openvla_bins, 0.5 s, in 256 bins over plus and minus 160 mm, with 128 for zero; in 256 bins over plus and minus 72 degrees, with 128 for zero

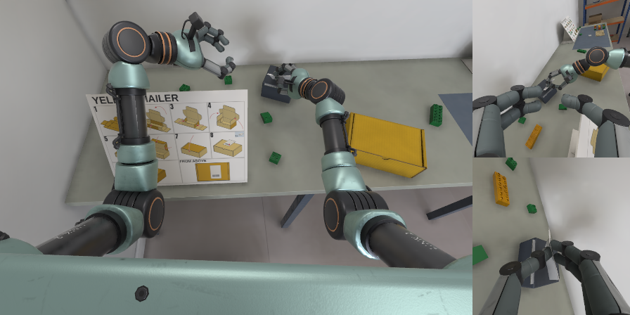R 145 -277 797, -40 -49 78, 20 -87 -44, 0, tips 0 -5 144, 12 5 146, -12 10 146. L -18 -252 562, 78 -21 59, 38 91 -18, 27, tips 0 23 130, 12 -21 131, -12 -21 131. Base. Head 2 60. Camera 707, 0 -50 -87

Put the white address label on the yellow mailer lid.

127 124 112 128 128 128 1 128 127 128 128 129 128 128 129 128 128 128 128 128 128 128 53 128 128 128 128 128 128 128 128 128 128 128 128 128 128
